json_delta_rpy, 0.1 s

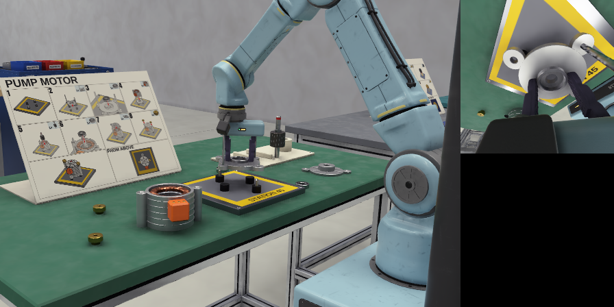R 546 -12 87, 1 0 -100, -72 -70 -1, 44. Camera -304 899 382, 66 -71 -23, -73 -69 2

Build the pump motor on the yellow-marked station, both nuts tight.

{"arm": {"position": {"x": -1.8, "y": 2.9, "z": -2.4}, "rotation": {"roll": -0.2, "pitch": 0.0, "yaw": -0.3}, "grip": 0.48}}
